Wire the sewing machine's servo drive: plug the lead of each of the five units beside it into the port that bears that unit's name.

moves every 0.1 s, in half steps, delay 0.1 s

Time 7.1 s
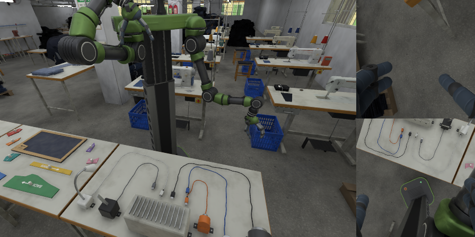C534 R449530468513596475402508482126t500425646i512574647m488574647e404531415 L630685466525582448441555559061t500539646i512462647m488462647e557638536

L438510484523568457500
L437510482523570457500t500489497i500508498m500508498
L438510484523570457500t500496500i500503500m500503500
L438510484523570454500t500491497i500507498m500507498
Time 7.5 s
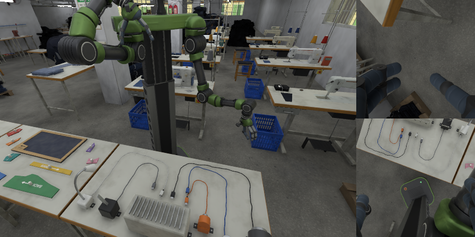C534 R449530467513596475402508482126t500425646i512574647m488574647e404531415 L620687464525582449482556581037t500527646i512473647m488473647e548641538

L442510485523570454500t500480492i500516495m500516495
L445508485523570457500t500496499i500503499m500503499
L450508487523570457500t500506503i500497502m500497502
L457506489523570457500
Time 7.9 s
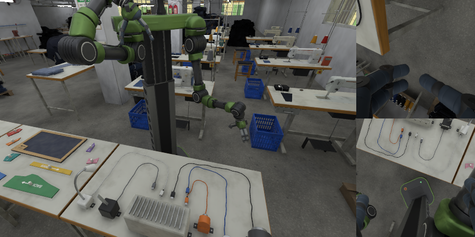C534 R449530467513596475402508482126t500425646i512574647m488574647e404531415 L611689461526583450527543586010t500512640i512484643m488484643e540643542

L461506490523570457500
L469504493523568457500
L476504495521566458500
L483504499520558462500
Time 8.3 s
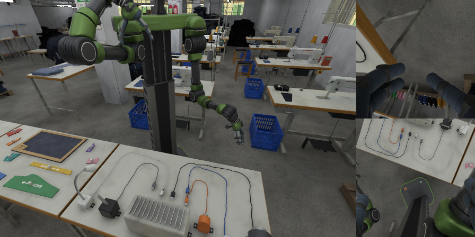C534 R449530467513596475402508482126t500425646i512574647m488574647e404531415 L605690459526583451566522572029t500524646i512477647m488477647e534644548

L489502500517550471500
L494500500511532479500
hold
L499498501502506496500
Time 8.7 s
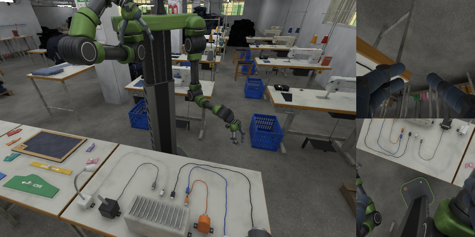C534 R449530467513596475402508482126t500425646i512574647m488574647e404531415 L602690458527584452586502551030t500524646i512477647m488477647e531645552

L500498503
hold
hold
B500499497
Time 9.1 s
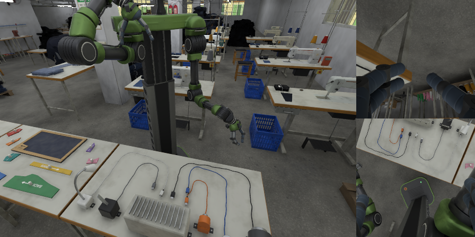C534 R449530467513596475402508482126t500425646i512574647m488574647e404532415 L602690458527583452588500548030t500524646i512477647m488477647e531645553

B502497489
B503495477
B505492464
B506489453
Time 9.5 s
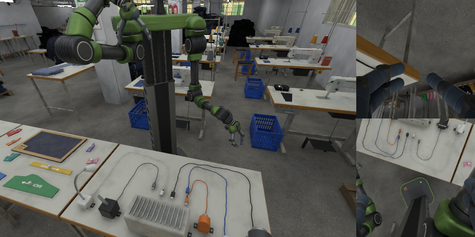C534 R445529468511596474401508486126t500425646i512574647m488574647e400531416 L597690451524583451590500544030t500524646i512477647m488477647e530645550

B508486443
L497498500 B508484434
B509483427
B510482423
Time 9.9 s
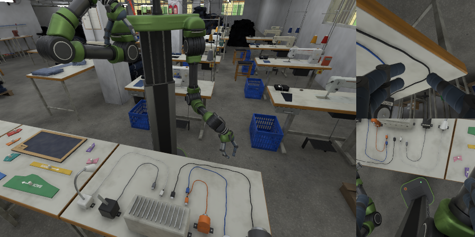C534 R427530467507596473400508503126t500425646i512574647m488574647e376532424 L575690425516583447596500528030t500524646i512477647m488477647e526645535

B510481421
R501498504 B510481421
B509481422
B509482426
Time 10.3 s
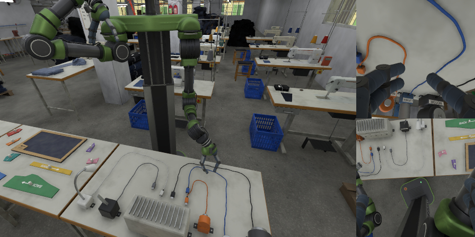C534 R405530472501596472404508526126t500425646i512574647m488574647e345531442 L539690397503583445600500506030t500524646i512477647m488477647e517645515

B508484431
B508486439
B507488449
B506490460
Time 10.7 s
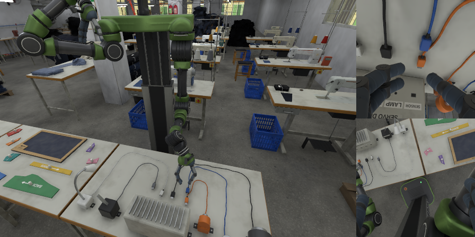C534 R386529480495596472411508544126t500425646i512574647m488574647e322531463 L503690380493583445599500486030t500524646i512477647m488477647e505645500

B504494471
B502497483
hold
hold
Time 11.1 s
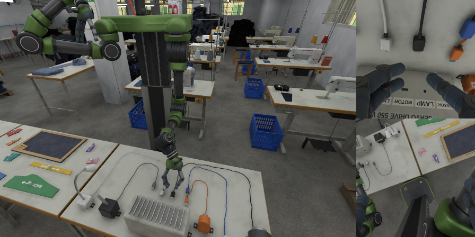C534 R380530484493596473414508551126t500425646i512574647m488574647e313531473 L490690376489584446598500479030t500524646i512477647m488477647e499645494

hold
hold
hold
L500512500513500496500
